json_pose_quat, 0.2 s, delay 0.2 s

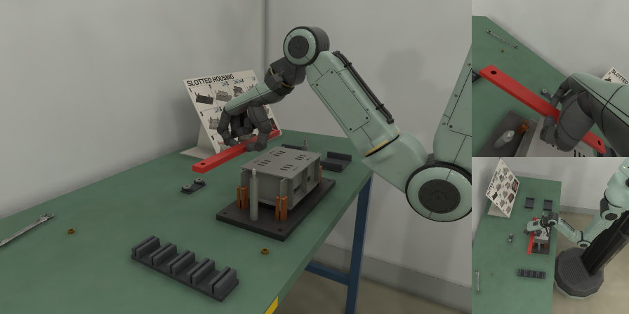R 483 -201 150, 4 -2 -100, 87 -50 4, 10, tips 22 36 128, 24 75 130, 8 54 75, -14 52 68. Base. Camera 427 523 390, 9 -94 -33, -100 -9 -2
{"arm": {"position": [0.483, -0.201, 0.150], "rotation": [0.017, 0.865, 0.501, 0.014], "gripper": 0.010, "thumb": [0.022, 0.036, 0.128], "index": [0.024, 0.075, 0.130], "middle": [0.008, 0.054, 0.075], "ring": [-0.014, 0.052, 0.068]}, "base": [0.000, 0.000, 0.000]}

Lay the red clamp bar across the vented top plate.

{"arm": {"position": [0.406, -0.245, 0.162], "rotation": [0.016, 0.869, 0.495, 0.011], "gripper": 0.000, "thumb": [0.024, 0.049, 0.122], "index": [0.027, 0.061, 0.123]}}
